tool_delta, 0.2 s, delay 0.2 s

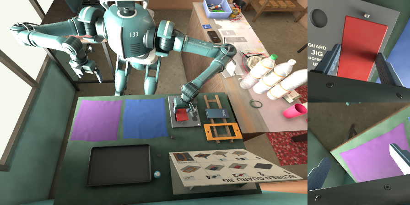R -327 619 498, 0 100 0, 97 0 -24, 110. L 190 732 358, 1 100 -1, -100 1 -8, 65. Base. Camera 798, 3 87 49, 100 -4 0

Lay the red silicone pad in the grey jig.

R500500500 L501503500500500502491 B500500500
